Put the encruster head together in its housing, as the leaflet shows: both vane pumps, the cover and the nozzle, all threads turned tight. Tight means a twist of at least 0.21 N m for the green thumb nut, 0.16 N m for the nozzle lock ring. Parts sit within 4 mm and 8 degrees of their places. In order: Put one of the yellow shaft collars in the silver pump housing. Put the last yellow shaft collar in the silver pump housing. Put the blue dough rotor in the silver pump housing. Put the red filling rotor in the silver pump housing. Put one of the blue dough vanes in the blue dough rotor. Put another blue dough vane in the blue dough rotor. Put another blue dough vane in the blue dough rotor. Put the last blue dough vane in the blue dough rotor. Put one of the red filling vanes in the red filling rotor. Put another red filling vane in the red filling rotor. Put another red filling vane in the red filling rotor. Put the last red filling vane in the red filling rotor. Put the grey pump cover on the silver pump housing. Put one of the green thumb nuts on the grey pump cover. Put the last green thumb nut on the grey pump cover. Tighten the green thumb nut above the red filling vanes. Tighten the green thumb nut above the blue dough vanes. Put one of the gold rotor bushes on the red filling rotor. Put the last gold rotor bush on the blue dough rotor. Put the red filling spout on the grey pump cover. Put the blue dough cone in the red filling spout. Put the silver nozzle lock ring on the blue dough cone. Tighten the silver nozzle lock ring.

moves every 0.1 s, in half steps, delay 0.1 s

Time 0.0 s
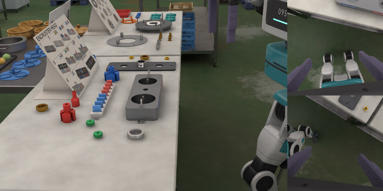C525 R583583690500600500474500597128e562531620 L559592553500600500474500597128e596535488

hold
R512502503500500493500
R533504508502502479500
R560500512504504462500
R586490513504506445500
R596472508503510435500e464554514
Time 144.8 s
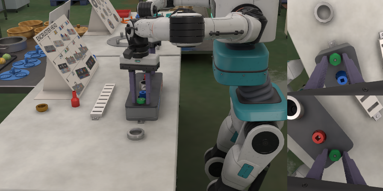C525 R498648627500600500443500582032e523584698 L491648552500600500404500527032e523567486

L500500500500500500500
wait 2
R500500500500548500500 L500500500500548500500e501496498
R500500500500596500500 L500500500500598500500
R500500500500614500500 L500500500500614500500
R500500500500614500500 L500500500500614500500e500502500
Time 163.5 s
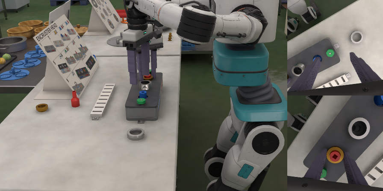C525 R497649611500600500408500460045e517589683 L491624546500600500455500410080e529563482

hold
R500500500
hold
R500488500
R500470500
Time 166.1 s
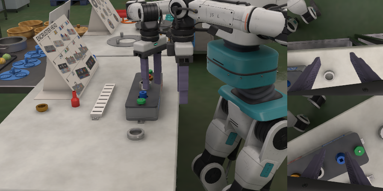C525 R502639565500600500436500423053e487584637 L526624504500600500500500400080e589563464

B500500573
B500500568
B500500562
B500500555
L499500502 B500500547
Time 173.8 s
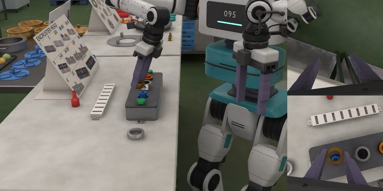C525 R487636568469594516545500589044e471566622 L568624484500600500540500408080e642563472

hold
R510512500
R520522499
R518524498
R511520498
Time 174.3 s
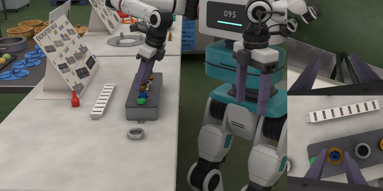C525 R490640568469594516545500589044e471567621 L568624484500600500540500408080e642563472

R504518501
R502516501
hold
R500502500
hold
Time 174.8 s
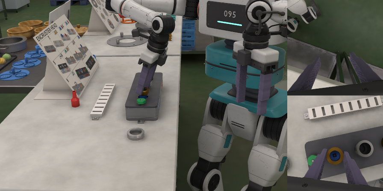C525 R491644568469594516545500589044e470569619 L568624484500600500540500408080e642563472

hold
R500510500
R500520500
R500520500
R500516500
R500510500
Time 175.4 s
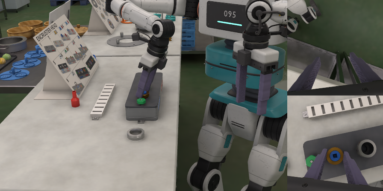C525 R491647568469594516545500589044e470571619 L568624484500600500540500408080e642563472

hold
hold
R500500500500500500510
R500500500500500500509
hold
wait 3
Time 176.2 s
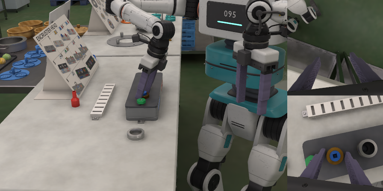C525 R491648568469594516545500589053e470572619 L568624484500600500540500408080e642563472

R500490500
R500472500
R500458500
R500456500
R500468500500500500500
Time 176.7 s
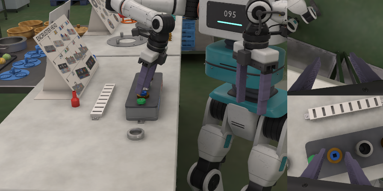C525 R491642568469594516545500589053e470569619 L568624484500600500540500408080e642563472

R500484500
R500494500
hold
hold
hold
B500500495
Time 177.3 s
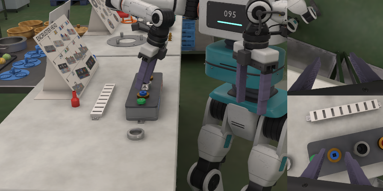C525 R491638568469594516545500589053e471567620 L568624484500600500540500408080e642563472

B500500480
L499500502 B500500463
R498502503 L496500502 B500500452
B500500453
B500500463
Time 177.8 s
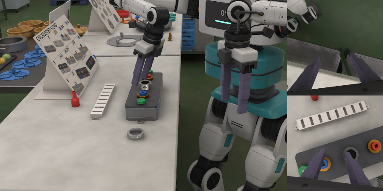C525 R488638581471594519555500583053e473567632 L554624488500600500529500404080e629563468

B500500481
hold
R502498497 L504500498
hold
hold
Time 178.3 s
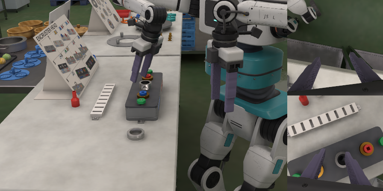C525 R488638586472594520559500580053e476567641 L549624490500600500524500403080e620563466

hold
R490488500498502499488e504482508
R476476500498506496500e506470519
R447478500495512494500e505482532
R420488501492520490500
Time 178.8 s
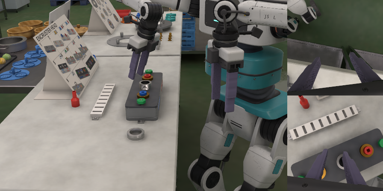C525 R484635586475595520562500578041e477564642 L549624490500600500524500403080e620563466

R401498500489524488500
R395504501488524489500
R393508500487524491500
R393510497487524491500
R393514497487524491500
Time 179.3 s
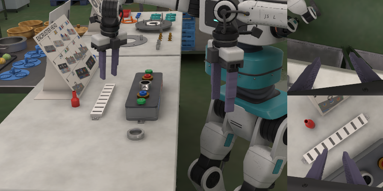C525 R456635586490599514578499562041e477567651 L549624490500600500524500403080e620563466

R393514497486524493500
R397516498485524494500
R407518497486522495500
R430518496489516498500
R455514496493510500500
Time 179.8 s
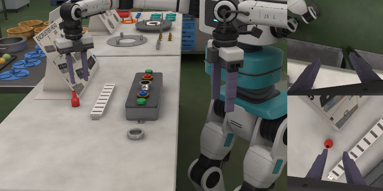C525 R429639586500600502590499544041e475573645 L549624490500600500524500403080e620563466

R478508497496506502500
R491504499
hold
R498500499
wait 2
R501516498
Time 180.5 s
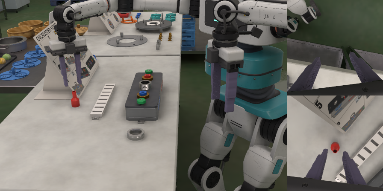C525 R425641585500600500591500540041e475574641 L549624490500600500524500403080e620563466

R501534498
R501546498
R501548498
R501540498
R500530500500500500467
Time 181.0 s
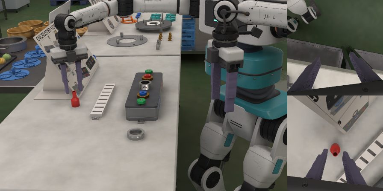C525 R425650585500600500591500540041e475578641 L549624490500600500524500403080e620563466

R500516500
R500506500
hold
hold
hold
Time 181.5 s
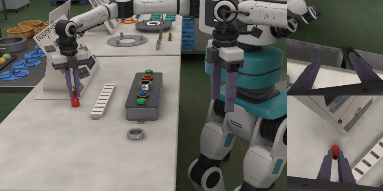C525 R425654585500600500591500540014e475580641 L549624490500600500524500403080e620563466

R502496501
R506478502
R516458501e502472516
R547446503
R580442504
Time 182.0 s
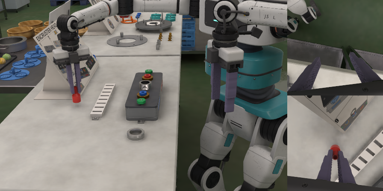C525 R428648585499600500591501540014e475577643 L549624490500600500524500403080e620563466

R602446507
R614454507
R618464508
R620470509
R623474508
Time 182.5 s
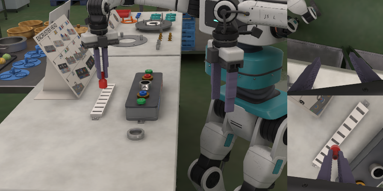C525 R457635587498600500591502541014e477571659 L549624490500600500524500403080e620563466

R623478508e508484520
R619482506e507482512
R615486506e503486502
R587492504e500492500
R554498503e499494497
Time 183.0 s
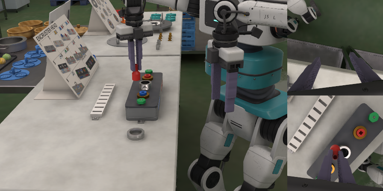C525 R488630589499600500591501541014e480567664 L549624490500600500524500403080e620563466

R530502501
R514502500
R506500499
hold
hold
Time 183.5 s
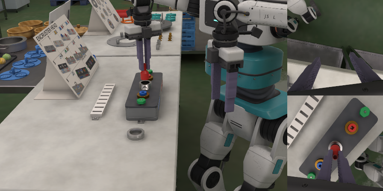C525 R494630590500600500591500540014e479566663 L549624490500600500524500403080e620563466

R500510500
R503520499
R501520498
R500516500
R500514500
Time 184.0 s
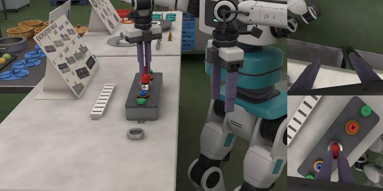C525 R495634589500600500591500541014e479567663 L549624490500600500524500403080e620563466

R500512500
hold
hold
hold
R500508500
R500516500
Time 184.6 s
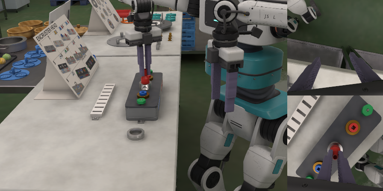C525 R495636589500600500591500540014e479568663 L549624490500600500524500403080e620563466

R500518500
R500514500500500500510
R500508500500500500508
hold
hold
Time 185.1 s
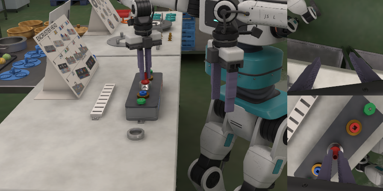C525 R495639589500600500591500540014e479570663 L549624490500600500524500403080e620563466

hold
hold
R500496500500500500540
R500480500500500500540
R498462503500500500540
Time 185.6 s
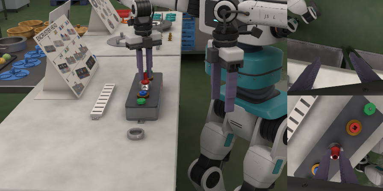C525 R495639589500600500591500540022e479570663 L549624490500600500524500403080e620563466

R489458517500500500526
R476464535
R459476564
R446488589500502500500
R442496603502504501500
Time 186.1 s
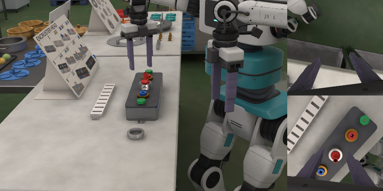C525 R489630597500600500591500540063e482569672 L549624490500600500524500403080e620563466

R444498607503504499500
R446500608503504499500
R447502609503506502500
R449506610503506502500
R449508610504506501500
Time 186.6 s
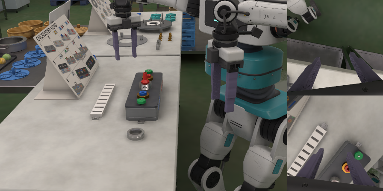C525 R474629626500600500593500536063e498577696 L549624490500600500524500403080e620563466

R452508610504508501500
R453510611505508503500
R453512611505508503500e542520527
R453514611504510501500e534520521 Le497504501
R453516611504510501500e529514515
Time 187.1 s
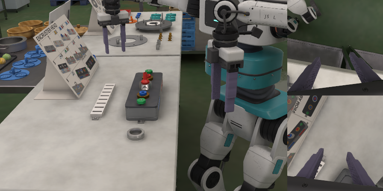C525 R461632657499600502595500530063e512582708 L549624490500600500524500403080e620564466

R453516611505510503500e524510511
R453518611505510503500
R453520611506510502500
R453522611506510502500
R450522609505510503500
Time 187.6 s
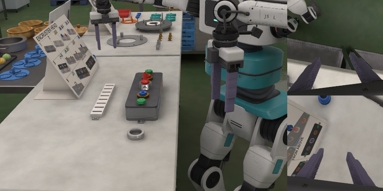C525 R449637687500600505598499521063e518585710 L549624490500600500524500403080e620563466

R448524608506512502500
R448526605506512502500
R444530597506510502500
R440532585506510502500
R444526554
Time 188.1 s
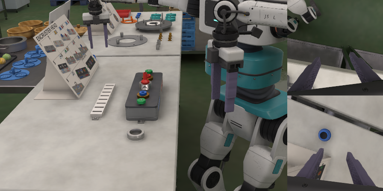C525 R437643713500600507599499511063e510582706 L549624490500600500524500403080e620563466

R453520523505504503500
R468512507
R484504502
hold
hold
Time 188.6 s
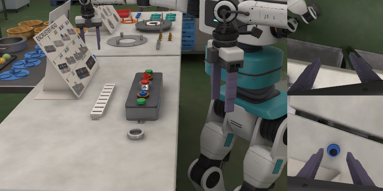C525 R426649724500600510600500507063e498580697 L549624490500600500524500403080e620563466

hold
hold
R497520498
R495540497
R497548498
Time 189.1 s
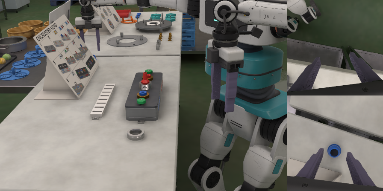C525 R425651723499599510600500507063e498580697 L549624490500600500524500403080e620563466

R498548499
R498542499
R498532499500500500467
R500516500
hold
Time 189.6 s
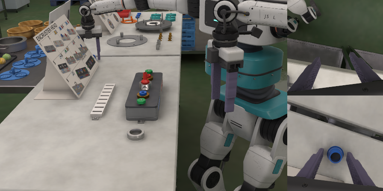C525 R425662723500599511600499506063e496583695 L549624490500600500524500403080e620563466

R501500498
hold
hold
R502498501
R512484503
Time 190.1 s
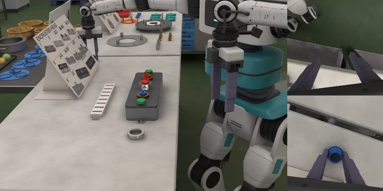C525 R425662723500599510600500507038e496583695 L549624490500600500524500403080e620563466

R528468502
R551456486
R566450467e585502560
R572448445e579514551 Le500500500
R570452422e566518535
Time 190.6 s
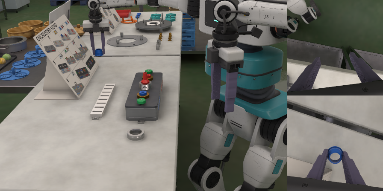C525 R437652719498599511600501507038e511582707 L549624490500600500524500403080e620564466

R565458404e547512523
R561464396e530508513
R559468392e517506507
R555470387
R552474385
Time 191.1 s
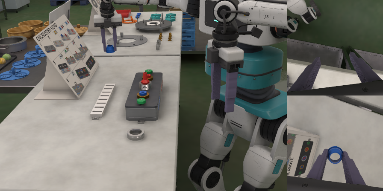C525 R454641692498599511600501506038e523586713 L549624490500600500524500403080e620564466

R550476384
R548478383
R547480382
R546482379
R546484379
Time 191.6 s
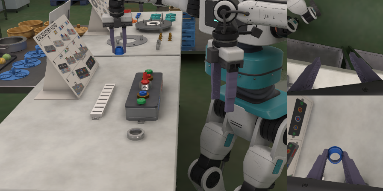C525 R467635661498599511600501506038e517583710 L549624490500600500524500403080e620563466

R546486379
R546486379
R545488378e424472431
R545490378e423464418
R545490381e426466406
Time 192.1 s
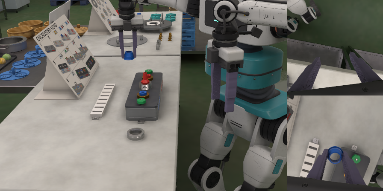C525 R479631628499599511600501506038e497577696 L549624490500600500524500403080e620563466

R546492379e431470395
R546496379e441466387
R547498382
R539502403
R528506434
